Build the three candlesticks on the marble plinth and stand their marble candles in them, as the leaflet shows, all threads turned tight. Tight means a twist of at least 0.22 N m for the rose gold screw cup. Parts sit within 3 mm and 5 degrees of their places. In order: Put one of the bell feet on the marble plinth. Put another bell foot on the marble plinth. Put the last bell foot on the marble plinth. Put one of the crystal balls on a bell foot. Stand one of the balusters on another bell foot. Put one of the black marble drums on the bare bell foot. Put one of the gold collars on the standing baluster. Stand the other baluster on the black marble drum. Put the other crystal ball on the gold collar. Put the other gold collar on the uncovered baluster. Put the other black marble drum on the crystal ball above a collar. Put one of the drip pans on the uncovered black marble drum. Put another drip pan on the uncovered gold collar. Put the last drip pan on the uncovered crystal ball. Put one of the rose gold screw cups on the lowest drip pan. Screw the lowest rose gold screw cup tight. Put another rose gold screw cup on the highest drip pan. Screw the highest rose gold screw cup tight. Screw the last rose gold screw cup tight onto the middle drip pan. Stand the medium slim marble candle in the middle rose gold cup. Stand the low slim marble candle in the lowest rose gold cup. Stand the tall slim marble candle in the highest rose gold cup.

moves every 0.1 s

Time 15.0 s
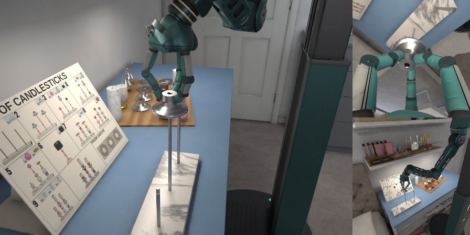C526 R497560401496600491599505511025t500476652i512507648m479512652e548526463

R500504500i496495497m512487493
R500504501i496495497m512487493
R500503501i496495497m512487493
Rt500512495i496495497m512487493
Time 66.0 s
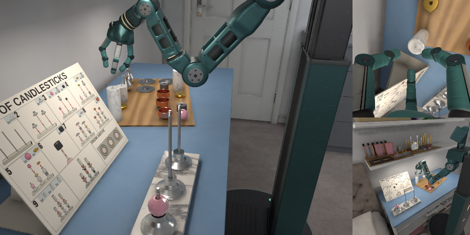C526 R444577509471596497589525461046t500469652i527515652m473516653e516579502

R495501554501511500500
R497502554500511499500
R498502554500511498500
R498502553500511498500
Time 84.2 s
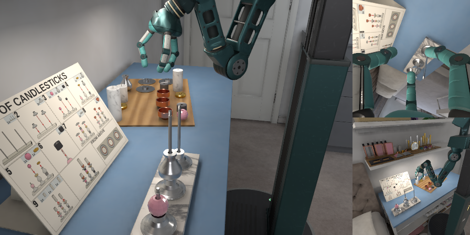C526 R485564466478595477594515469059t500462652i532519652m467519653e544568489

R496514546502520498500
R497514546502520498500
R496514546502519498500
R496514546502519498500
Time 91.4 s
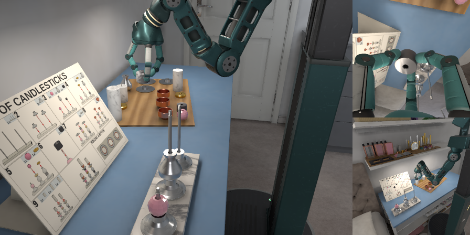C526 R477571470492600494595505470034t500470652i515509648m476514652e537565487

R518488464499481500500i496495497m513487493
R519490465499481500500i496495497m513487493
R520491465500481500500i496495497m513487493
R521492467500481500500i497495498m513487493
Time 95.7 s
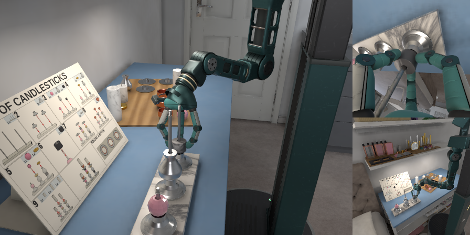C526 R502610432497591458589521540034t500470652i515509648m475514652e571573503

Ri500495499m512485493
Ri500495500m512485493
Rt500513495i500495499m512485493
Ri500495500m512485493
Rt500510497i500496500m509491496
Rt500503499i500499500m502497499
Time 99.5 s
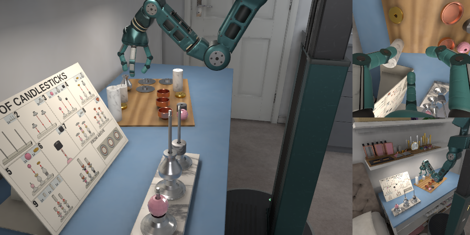C526 R459584518491599496585506448061t500461653i534519652m466519653e533565506

R465530530503514495500
R468537523502512495500
R474544517501509496500
R482550511501507498500
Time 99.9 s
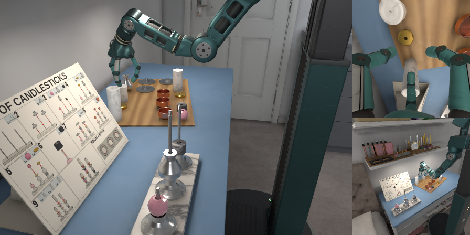C526 R446599529499600499575500434061t500461653i534519652m466519653e523559509

R488550507501504499500
R493542502501502500500
R497529500
R499515498
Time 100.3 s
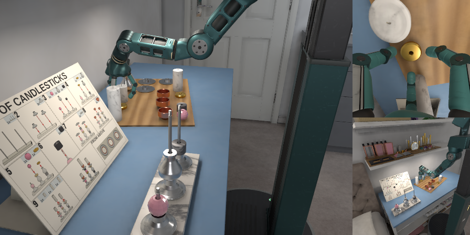C526 R443617532500600500572500431061t500461653i534519652m466519653e521557510

hold
hold
hold
R500505499
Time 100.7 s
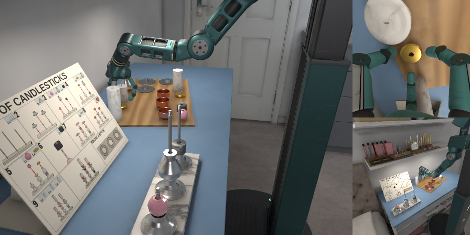C526 R443618531500600501573501431061t500461653i534519652m466519653e521557509

R500511499499500500500m501500500
R500513500t500504499i495497499m505497499
R499511500t500502500i498499500m502499500
R499510500t500507500i494496500m506496500
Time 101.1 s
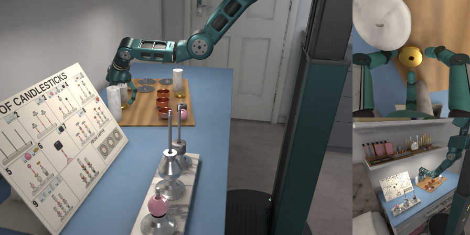C526 R443622531500600500572500431055t500464652i531518652m469518652e520557510

R500508500t500509500i496498500m504498500
R500505500t500505500i496498500m504498500
Rt500505500i496498500m504497500
Rt500502499i497498499m503498499
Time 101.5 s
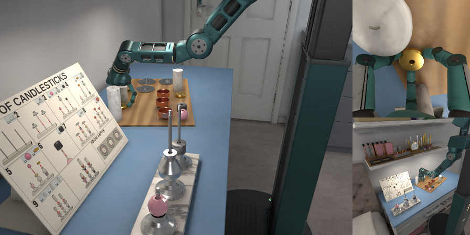C526 R442625531500600500573500431046t500470653i528516653m473516653e520557510

Rt500507498i490494497m509495497
Rt500512495i484491493m515491493
Rt500513495i483490493m516491493
R501492500
R501478500
R501463499t500511496
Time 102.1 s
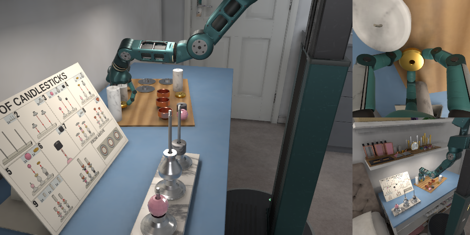C526 R443621531500600500572500431043t500472652i527515652m474515652e521557510

R502453497500499500500
R505448494501497501500
R508446489501496502500
R513450482500494502500
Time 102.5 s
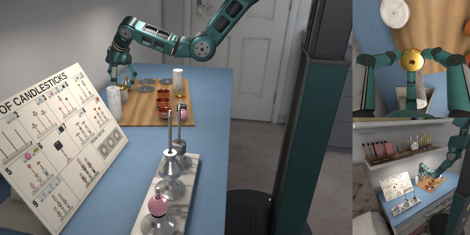C526 R445600529497600501575502434043t500471652i527515652m474515652e523559508

R517456473500492503500
R522465464501489503500
R524475457501487502500
R524484452500486501500
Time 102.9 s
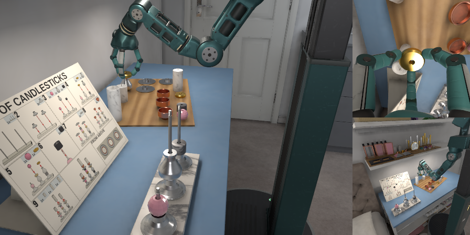C526 R453585515493600501583507445043t500471652i527515652m474515652e528562503

R522489450500486501500
R520493449500486500500
R520494448499486499500
R520495447499486499500
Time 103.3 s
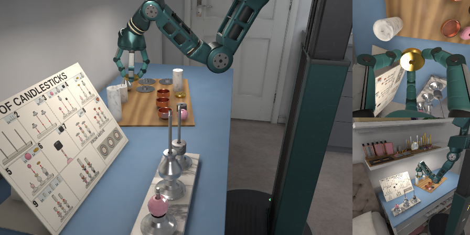C526 R462581494492600500593508463043t500471652i527515652m474515652e534565496

R520494448499487499500
R520493449500487499500
R521491449500487498500
R523488450500487498500
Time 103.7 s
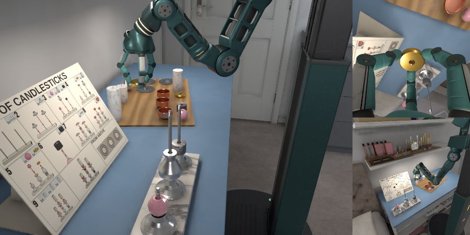C526 R471578472493600499598506482043t500471652i527515652m474515652e537565489

R524484451500487498500
R523481453500488498500
R523479454500488498500
R522479454500488498500
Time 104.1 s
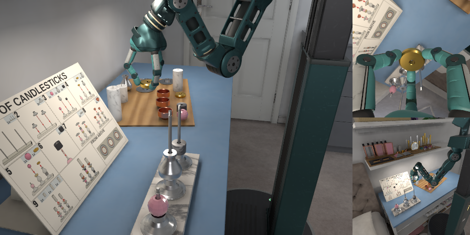C526 R481570452496600498600504500043t500471652i527515652m474515652e537563478

R520480453500487498500
R518482451500487498500
R517484449500486499500
R516486448501486499500
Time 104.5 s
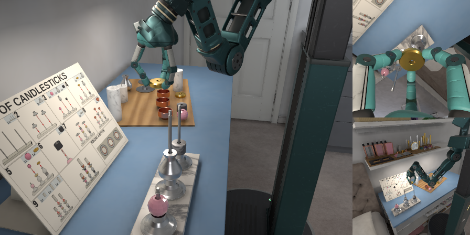C526 R489563431498600499598502519043t500471652i527515652m474515652e536557466

R514488448501486499500
R512492447500487499500
R512495447500487499500
R510500454500489499500
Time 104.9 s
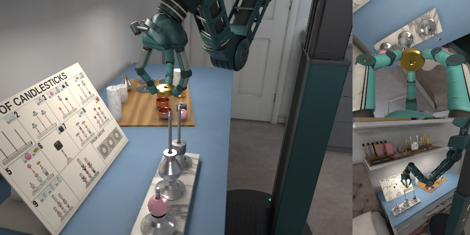C526 R494559409500600501593500538043t500471652i527515652m474515652e537549453

R507506468499493500500
R504509482499496500500
hold
hold
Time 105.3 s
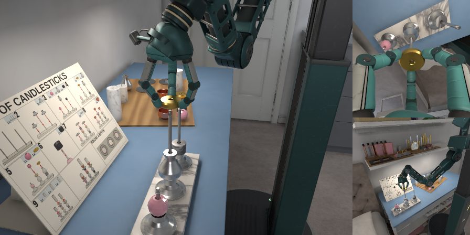C526 R497562399500600501589500545043t500471652i527515652m474515652e538547450

hold
hold
hold
R500500500
R499502500
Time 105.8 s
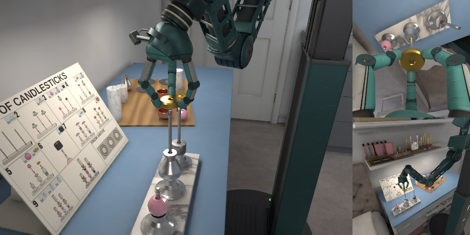C526 R497562399500600500589500545043t500471652i527515652m474515652e538547450

R499504500
R499506500
R500506500
R500506500
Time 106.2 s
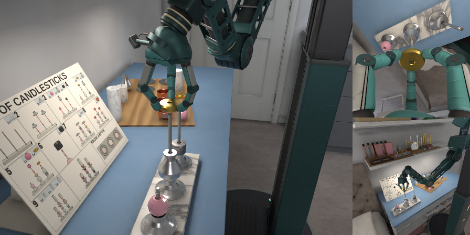C526 R496564399500600500590500545043t500471652i527515652m474515652e538548451

R500505500
R500505500
R500505500
R500504500
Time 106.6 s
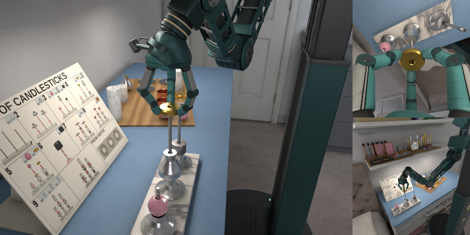C526 R496566399500600500589500545043t500471652i527515652m474515652e539549452

hold
hold
hold
R500511501
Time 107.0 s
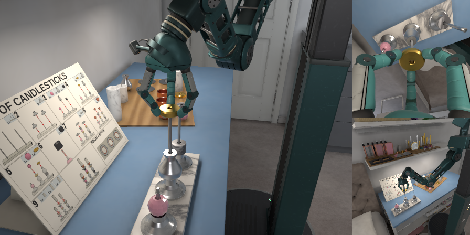C526 R496567399500600500589500545043t500472652i527515652m474515652e539549452

R500522501
R500528500
R500528500
R501528500
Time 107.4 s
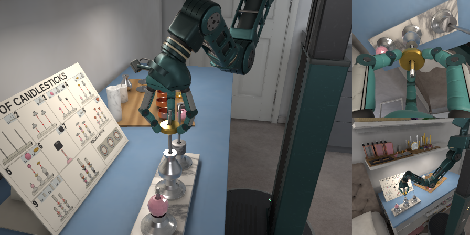C526 R496579399500600500589500545043t500471652i527515652m474515652e541553456

R500528500
R500527500m516492494
R500526501i484490493m516492494
R500518500i484490493m516492494
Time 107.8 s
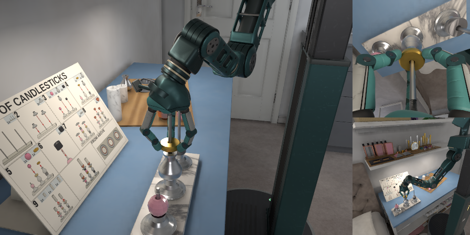C526 R496590399500600500589500545043t500471652i527515652m474515652e544557459

R500510500i484490493m516492494
Ri484490493m516492494
Ri484490493m516492494
Ri484490493m516492494
Ri484490493m516492494
Rt500509497i488493495m512494496
Rt500503499i496497499m504498499
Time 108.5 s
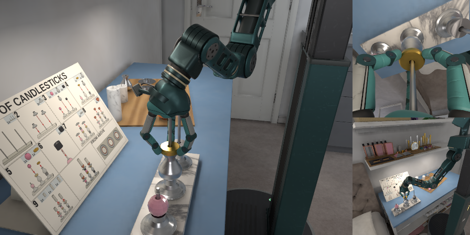C526 R496592399500600500589500545043t500471652i527515652m474515652e544557460

R500499500t500499500i501500500m499500500
Rt500499500
R500496500t500498500i501501500m499501500
R500485500t500498500i502501500m498501500
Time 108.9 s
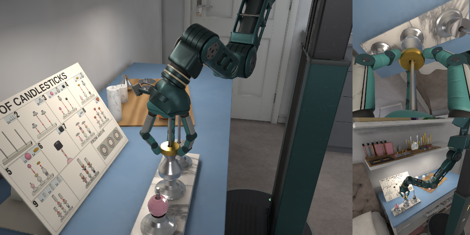C526 R496591399500600500589500545047t500469652i528516652m472516652e544557460

R500471500t500493500i505503500m495503500
R500458500t500493500m495503500
R500450501
R500450501
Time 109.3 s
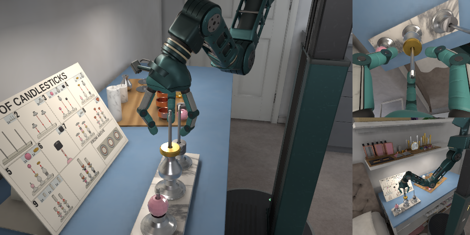C526 R496575399500600500589500545059t500462652i533519652m468519652e541553455

R499455504500501500500t500502500i498499500m503499500
R495466516500503500500t500504500i496498500m504498500
R489478530499505501500
R484488543499508501500t500504500i496498500m504498500
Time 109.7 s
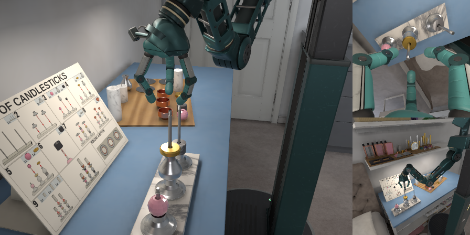C526 R494560405499600499591501541053t500465652i530518652m470517652e537549453

R482494551499509501500t500501500i499499500m501500500
R481500553499510501500t500503500i495497499m505497499
R482504551499510501500t500501500i499499500m502499500
R482507551499510502500t500503500i496498499m504498499
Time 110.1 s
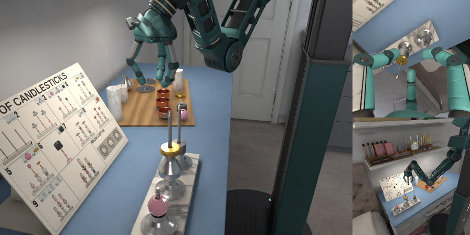C526 R486559427497600497596504528046t500468652i527516652m474515652e533554463

R482509551499511502500t500508498i491495497m509495497
R483512551500511502500t500501500i498499500m501499500
R483514550500510501500t500499501i502501501m497502501
R484516550500510501500
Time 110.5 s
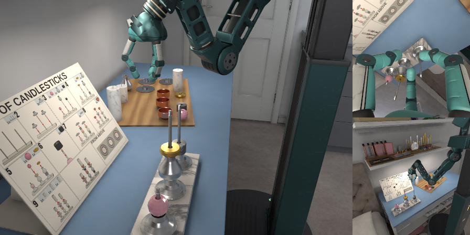C526 R479564448494600496599506513039t500471652i523514651m477513651e533560476

R484517549500511502500
R484517548500511502500
R484517548500511502500
R484517550501511502500
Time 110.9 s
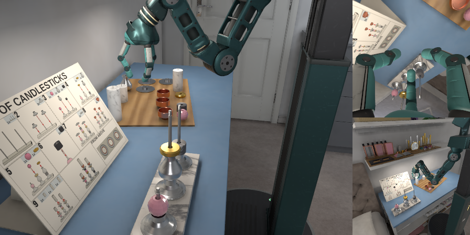C526 R472571469491600496600509497045t500469653i526515652m473515652e535564488

R485516550501511502500
R485514551501511501500
R485512552500511501500
R485510551500511502500
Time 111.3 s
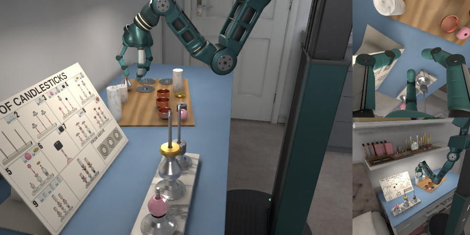C526 R465577491489599498598510481045t500469653i526515652m473515652e537566497

R485509551501511502500
R485507551501511501500
R485506552501511501500
R485506552501511500500
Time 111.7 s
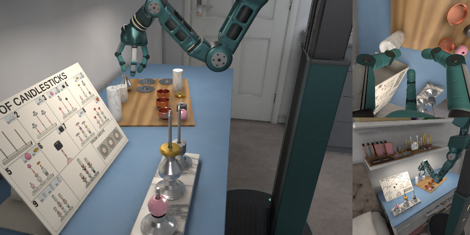C526 R459581512488599500593512466045t500469653i526515652m473515652e535566504

R485507552501511499500
R485507553501511499500
R485507553501510499500
R485508552500510499500
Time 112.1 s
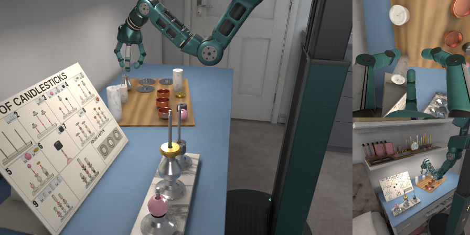C526 R453584535490599502587510452045t500469653i526515652m473515652e529562512

R486509552500509498500
R486510552500509497500
R485511551499509497500
R485513550499508498500
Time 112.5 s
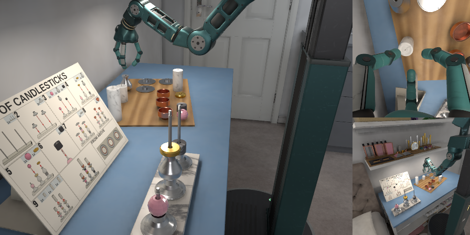C526 R447588556495600502580505440045t500469653i526515652m473515652e521555522

R486516549499507498500
R487520547499507497500
R488524543499506497500
R491525530500504499500
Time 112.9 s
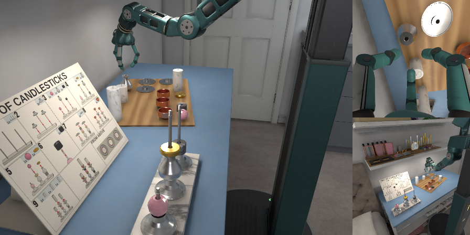C526 R441596576500600500574500433045t500469653i526515652m473515652e513543533

R495522516500502500500
R498514505501501500500
hold
R499500499
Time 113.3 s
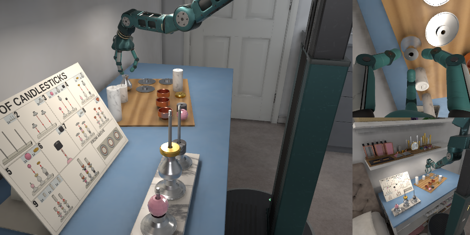C526 R440603581500600500572500431045t500469653i526515652m473515652e510539536

hold
hold
R500506500
R500512500t500502499i499499500m502499500
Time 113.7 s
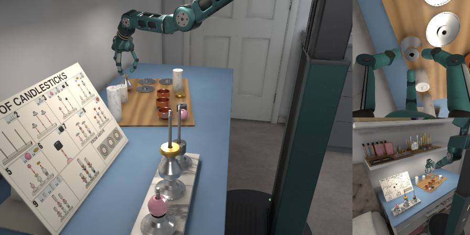C526 R440604581500600500572500431045t500469653i526515652m473515652e510539536

R500518500t500504499i496498499m504498499
R500521501t500503500i499499500m501499500
R500518500t500507500i495497500m505497500
R500511500t500511501i491495501m509495501
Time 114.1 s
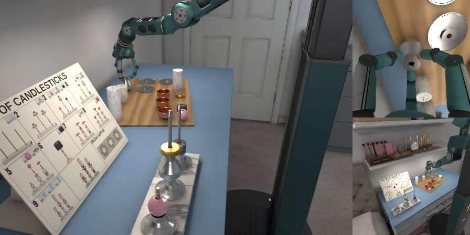C526 R440612581500600500572500431036t500475652i523513652m477514652e508536537

R500504500t500511500
Rt500505500i491495500m509495500
Rt500500499i500500499
Rt500505498i495497497m505497497
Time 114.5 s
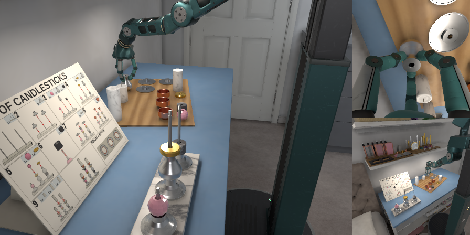C526 R440612581500600500572500431024t500480653i518511653m483510654e508535537

R500501500t500511496i489493494m510494494
Rt500512495i487492493m511494493
R500498500i487492494
R500491500e500492500
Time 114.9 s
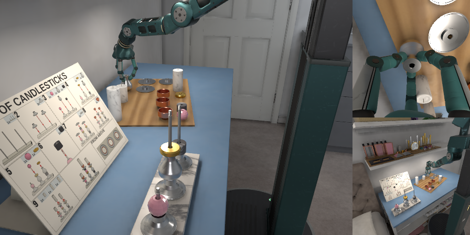C526 R440612581500600500572500431021t500482652i518510652m484509652e508535537

R500481500t500511495i487492494m512493494e500482501
R499473500t500512494i485491492m513492493e500477500
R501472499t500513494i484490491m515491492e502480499
R501473499t500514494i483489491e501479500
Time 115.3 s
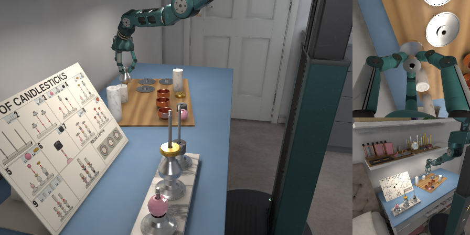C526 R440602581500600500572500431021t500482652i517510652m484509652e508528537

R500479500e498474501
R500488500e497481502
Re498493501
R500499500
